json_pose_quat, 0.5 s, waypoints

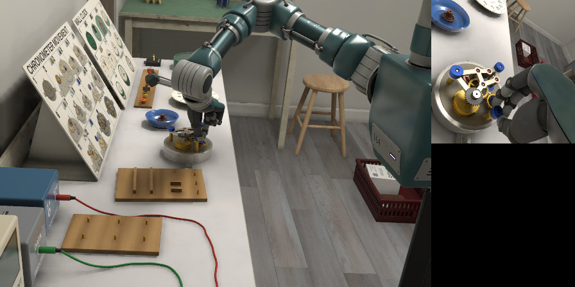R 441 -278 72, -3 -8 -100, -44 -90 9, 2, tips 7 37 122, 25 58 126, 6 50 123, -10 43 56, -22 42 51. Camera 601 919 623, -15 -89 -43, -99 13 8
{"arm": {"position": [0.441, -0.278, 0.072], "rotation": [0.043, 0.974, -0.224, -0.007], "gripper": 0.002, "thumb": [0.007, 0.037, 0.122], "index": [0.025, 0.058, 0.126], "middle": [0.006, 0.050, 0.123], "ring": [-0.010, 0.043, 0.056], "little": [-0.022, 0.042, 0.051]}}

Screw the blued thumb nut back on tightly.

{"arm": {"position": [0.444, -0.278, 0.072], "rotation": [0.044, 0.971, -0.234, -0.005], "gripper": 0.012, "thumb": [0.009, 0.031, 0.122], "index": [0.025, 0.064, 0.125], "middle": [0.006, 0.058, 0.123], "little": [-0.021, 0.041, 0.051]}}
